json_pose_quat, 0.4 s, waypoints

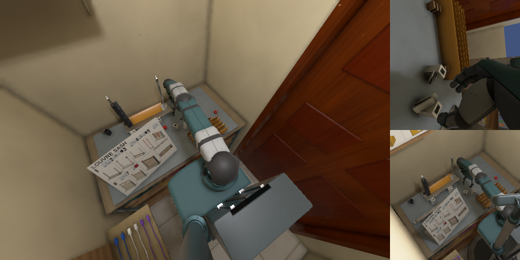R 581 -32 898, -26 46 -85, -87 -50 0, 52, tips 15 14 124, 23 80 125, 6 81 125. Base. Camera -1 140 1695, 45 -25 -86, -49 -87 0
{"arm": {"position": [0.581, -0.032, 0.898], "rotation": [0.138, -0.833, 0.481, 0.236], "gripper": 0.052, "thumb": [0.015, 0.014, 0.124], "index": [0.023, 0.080, 0.125], "middle": [0.006, 0.081, 0.125]}, "base": [0.000, 0.000, 0.000]}

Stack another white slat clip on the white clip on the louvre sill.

{"arm": {"position": [0.562, -0.004, 0.840], "rotation": [0.133, -0.845, 0.454, 0.249], "thumb": [0.015, 0.013, 0.124]}}
